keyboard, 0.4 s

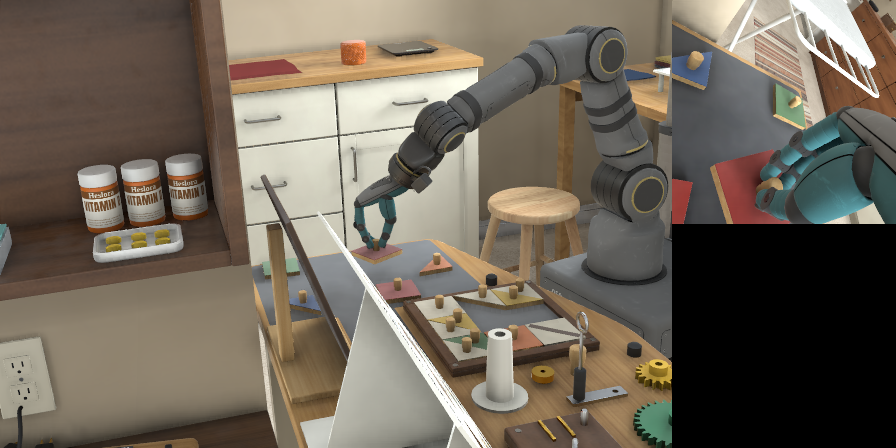R 32 500 1233, -1 100 0, -94 -1 35, 5, tips 13 29 104, 20 47 106, 5 47 106. Base. Camera 568, -2 35 93, 100 7 0

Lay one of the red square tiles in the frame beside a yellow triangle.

> d84 s71 q25 x5
